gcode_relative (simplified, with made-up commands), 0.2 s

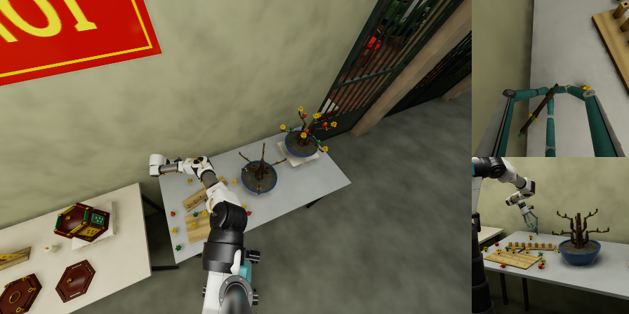R 447 -657 59, -34 -29 -90, -2 95 -30, 10, tips 0 -10 199, 10 6 199, -11 7 199. Base. Head -83 58. Camera -15 -81 1253, 6 -52 -85, -99 -12 0

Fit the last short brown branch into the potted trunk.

G91 G1 X-20.5 Y17.9 Z31.3 A-1.2 B-2.9 C-8.0 S0.0
